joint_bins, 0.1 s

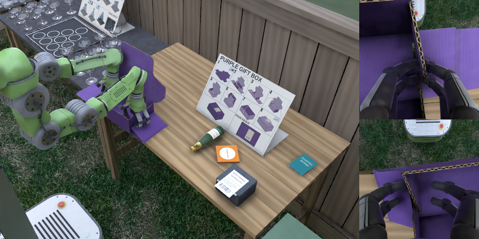R joints -8 3 60 33 47 -126 -36, 530 -120 816, -10 4 -99, 1 100 4, 46, tips 18 -32 132, 18 30 130, -18 31 130, -18 -46 133. L joints -12 18 52 15 39 -120 -40, 542 111 794, -20 7 -98, 5 100 7, 0, tips 19 8 146, 18 -5 143, -18 -7 139, -18 7 140. Torso joints 698. Base. Camera -180 -1188 2033, 49 53 -69, 73 -68 0

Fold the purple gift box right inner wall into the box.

127 124 128 135 124 137 125 93 128 128 128 128 128 128 128 128 128 128 137 127 128 128 128 128 128 128 128 0 128 128 128 128 128 128 128 128 128 128 128 128 128 128 128 128
